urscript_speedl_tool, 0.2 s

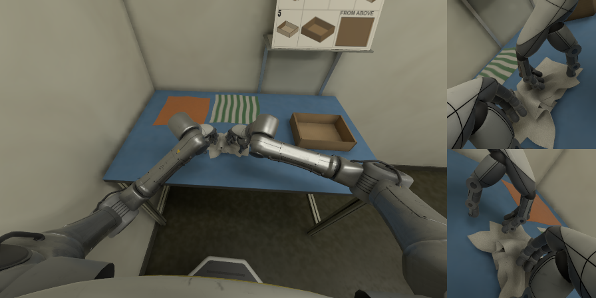R 54 578 497, -4 100 5, -62 -6 79, 47, tips 13 19 134, 25 82 135, 6 82 136, -11 83 131. L -63 564 486, 1 100 2, -48 2 -88, 49, tips 13 -19 134, 24 -83 135, 6 -83 136, -12 -84 132. Base. Head 5 50. Camera 1415, 0 77 64, 100 0 0

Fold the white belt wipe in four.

speedl(in_tool([-0.002, -0.002, 0.007, 0.00, 0.00, 0.00]), a=5) # right
rq_move(138) # right
set_thumb([0.000, 0.000, 0.000]) # right
set_index([0.000, 0.000, 0.000]) # right
set_middle([0.000, 0.000, 0.000]) # right
set_ring([0.000, 0.000, 0.000]) # right
speedl(in_tool([0.000, 0.000, 0.000, 0.00, 0.00, 0.00]), a=5) # left
rq_move(136) # left
set_thumb([0.000, 0.000, 0.000]) # left
set_index([0.000, 0.000, 0.000]) # left
set_middle([0.000, 0.000, 0.000]) # left
set_ring([0.000, 0.000, 0.000]) # left
set_base([0.000, 0.000, 0.00])
set_head([0.00, 0.00])
